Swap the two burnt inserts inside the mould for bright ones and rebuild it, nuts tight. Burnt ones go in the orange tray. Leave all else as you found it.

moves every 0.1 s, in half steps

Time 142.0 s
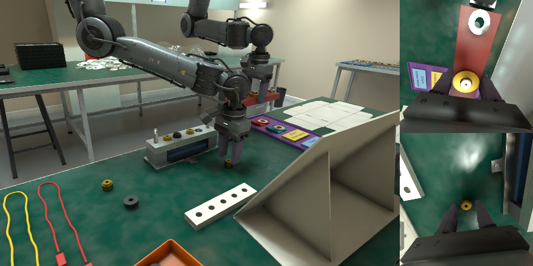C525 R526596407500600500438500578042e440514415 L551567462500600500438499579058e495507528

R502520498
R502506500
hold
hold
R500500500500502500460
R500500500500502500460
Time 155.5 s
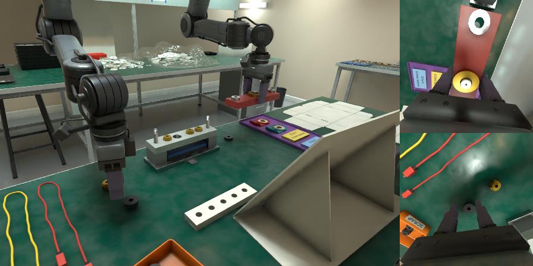C525 R457589361500600500466500594042e406516430 L551567462500600500438499579058e495507528

R438502584500452500500
R446504572500456500500
R462506552502466500500
R480506530502478500500
R494502512
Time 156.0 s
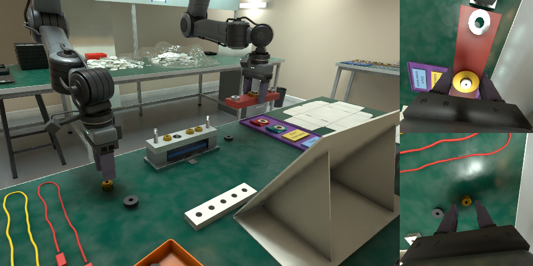C525 R446591376500600500438500579042e392510442 L551567462500600500438499579058e495507528

hold
hold
R500518498
R500534498
R502538498e492504482
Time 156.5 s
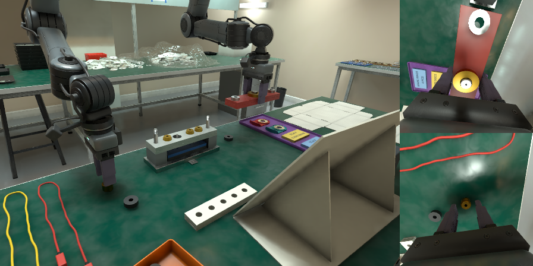C525 R446595376500600500438500579042e391510440 L551567462500600500438499579058e495507528

R502534498e496502484
R502520500e496500490
Re498500498
hold
hold
R500500500500500500460
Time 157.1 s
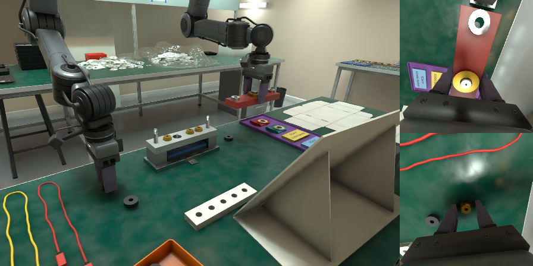C525 R446599376500600500438500579042e391511438 L551567462500600500438499579058e495507528

R500500500500500500460
R500500500500500500460
hold
R502500500500500500470
hold
hold
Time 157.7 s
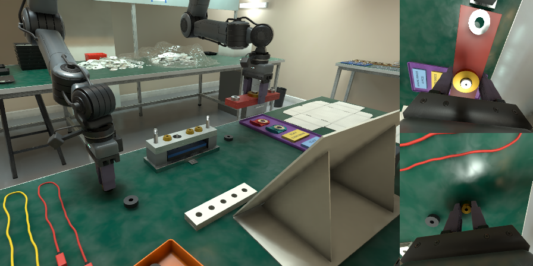C525 R446599376500600500438500579024e391511438 L551567462500600500438499579058e495507528

hold
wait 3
R502480500
R502456502
R508434508
R518422516
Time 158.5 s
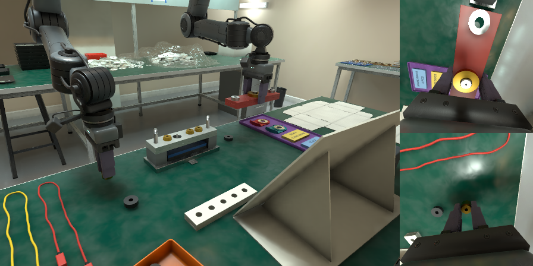C525 R447588377500600500438500579024e392510443 L551567462500600500438499579058e495507528

R536422534
R550426550
R556430556
R558436558
R566450564500500500500
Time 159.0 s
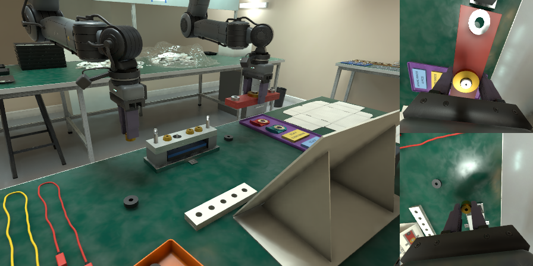C525 R461569391500600500439500579024e389509444 L551567462500600500438499579058e495507528

R572466572e488512442
R574484576
R574496576
R572502574
R568506568
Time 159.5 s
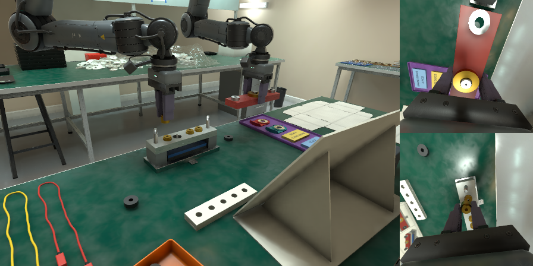C525 R481566412500600499438500579024e391513428 L551567462500600500438499579058e495507528

R550522548
R532540528
R514548514
R506544504
R502528500
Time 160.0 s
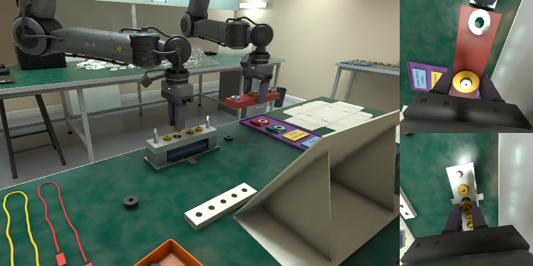C525 R486576417500600500438500579024e397515422 L551567462500600500438499579058e495507528

hold
hold
hold
R500508498
R500518498
R500522498
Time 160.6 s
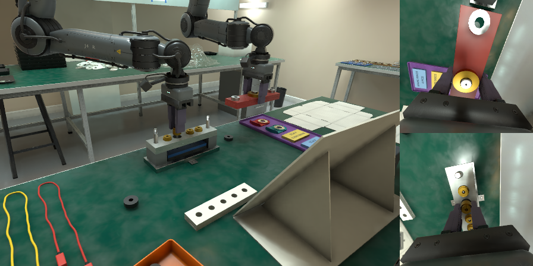C525 R486578417500600500438500579024e397515421 L551567462500600500438499579058e495507528

R500520500
R500520500
R502520500
R502512500
hold
